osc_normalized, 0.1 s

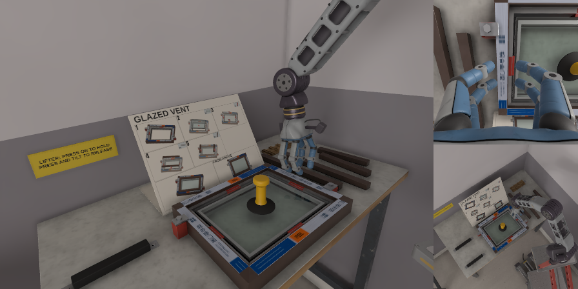R 678 266 88, -16 -8 -98, -44 90 0, 35, tips 19 -26 146, 18 25 145, -18 25 145, -18 -25 145. Base. Camera 107 625 429, 91 -18 -37, -22 -97 -6

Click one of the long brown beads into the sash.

[0.162, -0.041, -0.011, 0.032, -0.043, 0.010, 0.35, 0.000, 0.000, 0.000, 0.000, 0.000, 0.000, 0.000, 0.000, 0.000, 0.000, 0.000, 0.000, 0.000, 0.000, 0.000]
